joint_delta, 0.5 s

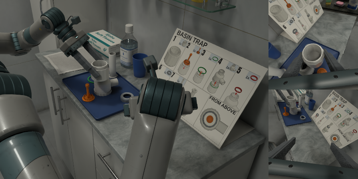R joints -30 59 76 133 -73 90 -20, 366 -478 221, 64 41 -65, 63 -76 14, 128. L joints 63 21 -56 125 -117 81 21, 525 -92 139, 26 -66 -70, -93 -36 0, 70. Torso joints 647. Base. Camera -131 -787 660, 66 52 -54, 63 -77 2

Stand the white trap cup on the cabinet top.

R500500500500500500499500 L515389455413459488492490 B500500500
